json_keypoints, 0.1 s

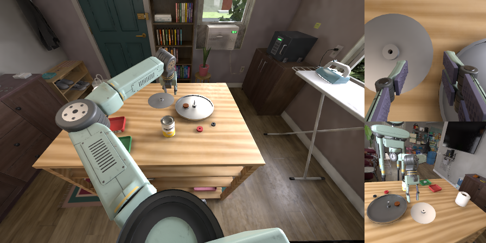R 891 -70 103, 47 -9 -88, -18 -98 0, 46. Base. Camera 235 -15 519, 67 -13 -73, -19 -98 0
{"arm": {"points": [834.5, -59.4, 208.7, 896.6, -37.1, 103.2, 884.7, -102.2, 103.1]}, "base": [0.0, 0.0, 0.000]}

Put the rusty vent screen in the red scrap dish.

{"arm": {"points": [799.4, -95.3, 206.6, 865.8, -75.9, 103.2, 851.6, -140.5, 103.1]}, "base": [0.0, 0.2, 0.000]}
